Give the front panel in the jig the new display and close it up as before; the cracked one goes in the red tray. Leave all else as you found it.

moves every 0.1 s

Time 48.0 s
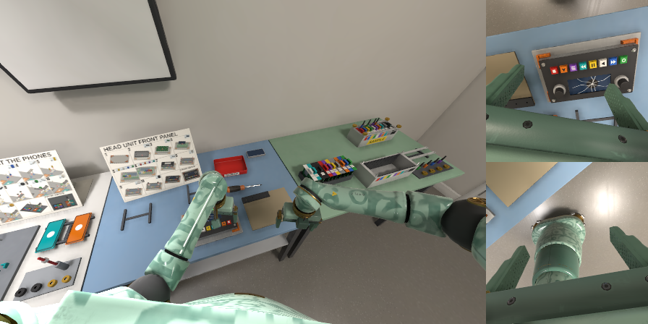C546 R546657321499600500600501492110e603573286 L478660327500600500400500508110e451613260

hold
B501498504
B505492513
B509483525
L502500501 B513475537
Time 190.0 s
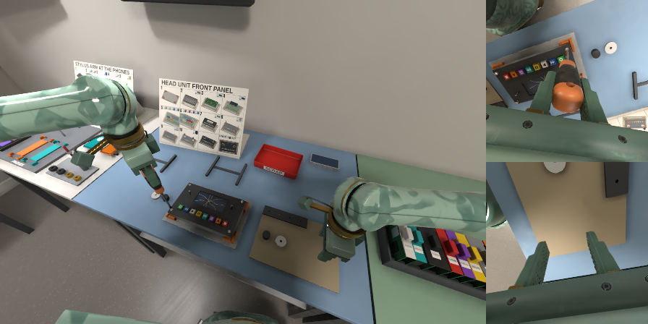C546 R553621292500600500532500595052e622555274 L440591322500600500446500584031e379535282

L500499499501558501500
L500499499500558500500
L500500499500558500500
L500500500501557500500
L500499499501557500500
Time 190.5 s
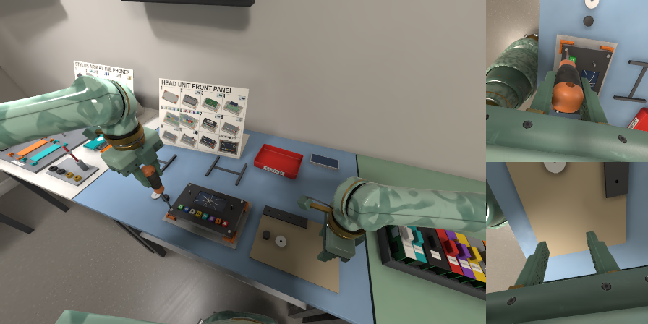C546 R553621292500600500532500595052e622555274 L440591322500600500550500587031e379540282

L500499499500558500500
L500500499500558500500
L500500499500558500500
L499499499501558500500e500505499
L499499500501557500500
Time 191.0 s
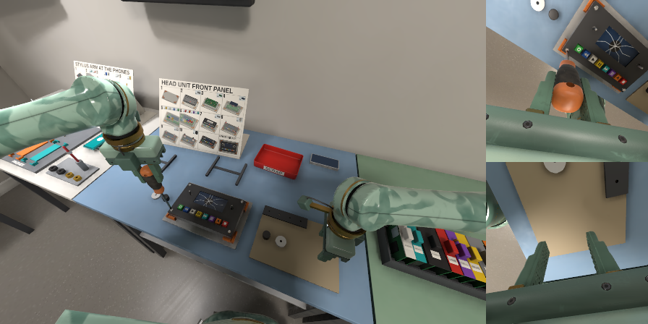C546 R553621292500600500532500595052e622555274 L440592321500600500600500494031e379544282

L500499500501557500500
L500500499500558500500
L500500499500554500500
L500499500500533500500
L500499500500512500500
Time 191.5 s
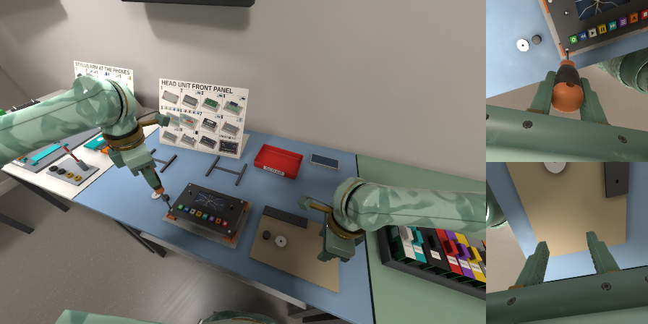C546 R553621292500600500532500595052e622555274 L440592322500600500562500421031e380549282

hold
hold
hold
L500503499
L500507499500496500500
L500506500500476500500
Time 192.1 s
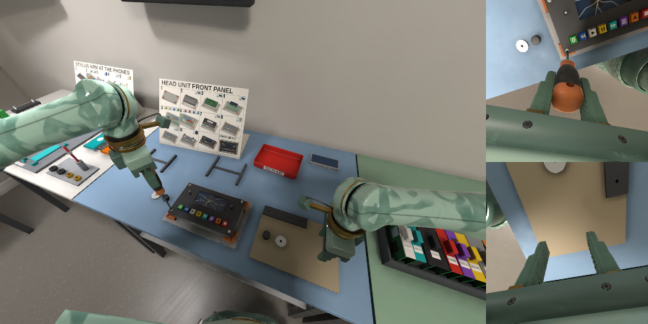C546 R552621292500600500532500595052e622555274 L440593321500600500563500422031e379549282

L501503500500454500500
L501502499500443500500
L500502500500440500500
L500502500500440499500
L500502500500441499500
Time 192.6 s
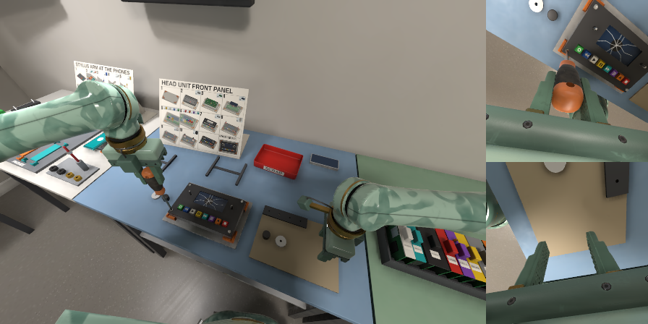C546 R552621292500600500532500595052e622555274 L440593322500600500599500513031e379545283

L501502500500442500500
L501502501500441500500
L500502501500441499500
L500502500500441499500
L500502500500440499500
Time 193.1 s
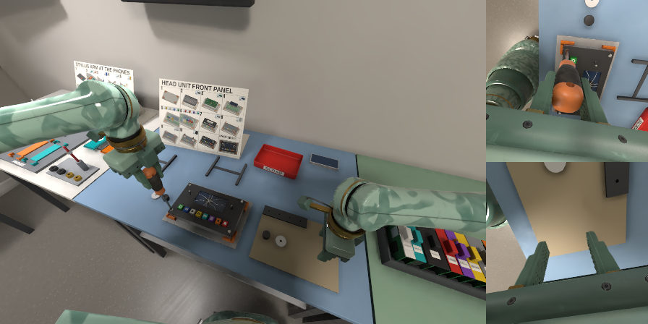C546 R552621292500600500532500595052e622555274 L440593322500600500533500594031e379540283

L500502500500441500500
L500502500500441500500
L500502500500441500500
L500502500500441500500
L500502500500440500500
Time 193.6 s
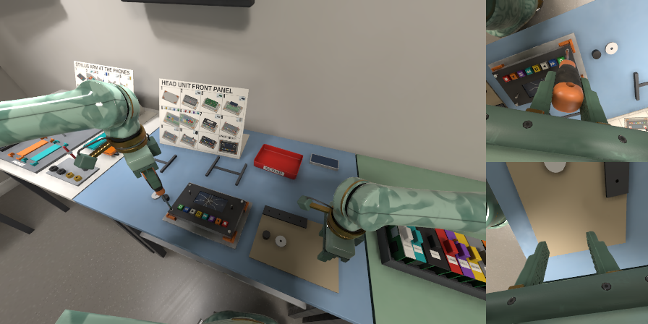C546 R552621292500600500532500595052e622555274 L440593322500600500429500571031e379536283

L499502500500441500500
L499502500500442499500
L499502499500441499500
L500502499500440500500
L500502499500441500500
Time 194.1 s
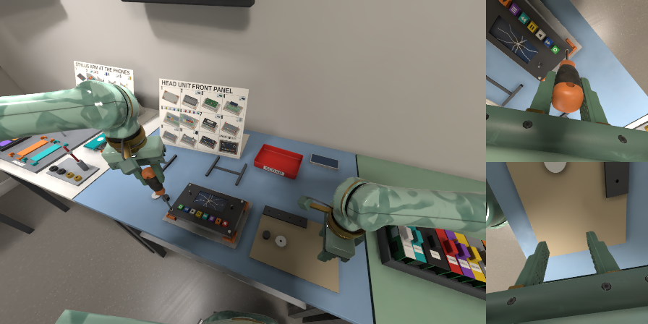C546 R553621292500600500532500595052e622555274 L440593322500600500406500467031e379532283

L500502500500445500500e502490501
L500502500500465499500
L500502499500488499500
hold
hold
